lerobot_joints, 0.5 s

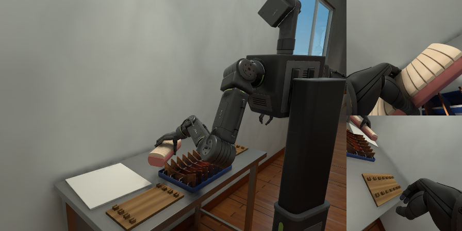R joints -10 81 -18 100 132 -29 -74, 437 -369 191, 18 19 -97, 68 68 26, 15, tips 13 26 105, 18 54 105, 4 53 105, -11 54 102, -24 55 91. L joints -25 29 0 128 -19 -74 65, 374 371 146, 18 18 -97, -70 -67 -25, 79, tips 12 6 104, 17 -86 105, 4 -84 106, -10 -84 103, -23 -89 85. Torso joints 921. Base. Camera -605 834 572, 87 -44 -23, -45 -89 2
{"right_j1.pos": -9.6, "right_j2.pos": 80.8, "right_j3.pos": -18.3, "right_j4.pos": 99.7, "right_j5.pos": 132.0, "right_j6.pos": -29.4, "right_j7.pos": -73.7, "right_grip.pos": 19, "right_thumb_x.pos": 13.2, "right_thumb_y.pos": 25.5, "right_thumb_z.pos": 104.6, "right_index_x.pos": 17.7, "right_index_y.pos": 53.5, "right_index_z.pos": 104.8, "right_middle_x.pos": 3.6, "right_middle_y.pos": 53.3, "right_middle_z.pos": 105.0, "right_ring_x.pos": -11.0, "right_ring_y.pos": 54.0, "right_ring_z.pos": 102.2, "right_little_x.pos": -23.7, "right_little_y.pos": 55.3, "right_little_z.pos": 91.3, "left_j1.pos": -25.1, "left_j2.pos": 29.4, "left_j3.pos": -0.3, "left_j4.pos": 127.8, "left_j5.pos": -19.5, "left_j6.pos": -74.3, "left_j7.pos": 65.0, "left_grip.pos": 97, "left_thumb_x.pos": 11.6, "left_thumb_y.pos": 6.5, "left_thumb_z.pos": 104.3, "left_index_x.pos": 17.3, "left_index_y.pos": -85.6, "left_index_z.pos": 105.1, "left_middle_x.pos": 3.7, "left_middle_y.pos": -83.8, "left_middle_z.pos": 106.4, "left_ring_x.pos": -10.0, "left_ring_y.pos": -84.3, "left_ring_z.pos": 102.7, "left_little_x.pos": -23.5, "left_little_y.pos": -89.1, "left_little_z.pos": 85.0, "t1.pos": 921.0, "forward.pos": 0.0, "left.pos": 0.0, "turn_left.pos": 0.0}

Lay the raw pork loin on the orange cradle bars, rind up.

{"right_j1.pos": -9.8, "right_j2.pos": 80.8, "right_j3.pos": -18.1, "right_j4.pos": 99.7, "right_j5.pos": 132.3, "right_j6.pos": -29.4, "right_j7.pos": -74.0, "right_grip.pos": 19, "right_thumb_x.pos": 13.2, "right_thumb_y.pos": 25.3, "right_thumb_z.pos": 104.6, "right_index_x.pos": 17.8, "right_index_y.pos": 53.5, "right_index_z.pos": 104.9, "right_middle_x.pos": 3.6, "right_middle_y.pos": 53.4, "right_middle_z.pos": 105.0, "right_ring_x.pos": -11.0, "right_ring_y.pos": 54.2, "right_ring_z.pos": 102.3, "right_little_x.pos": -23.6, "right_little_y.pos": 55.3, "right_little_z.pos": 91.2, "left_j1.pos": -29.2, "left_j2.pos": 24.6, "left_j3.pos": -10.3, "left_j4.pos": 134.9, "left_j5.pos": -26.8, "left_j6.pos": -70.1, "left_j7.pos": 57.8, "left_grip.pos": 79, "left_thumb_x.pos": 12.0, "left_thumb_y.pos": -39.7, "left_thumb_z.pos": 102.4, "left_index_x.pos": 16.6, "left_index_y.pos": -68.5, "left_index_z.pos": 107.8, "left_middle_x.pos": 3.5, "left_middle_y.pos": -70.8, "left_middle_z.pos": 105.2, "left_ring_x.pos": -9.5, "left_ring_y.pos": -78.9, "left_ring_z.pos": 103.2, "left_little_x.pos": -23.6, "left_little_y.pos": -87.1, "left_little_z.pos": 85.9, "t1.pos": 921.4, "forward.pos": 0.0, "left.pos": 0.2, "turn_left.pos": 0.0}
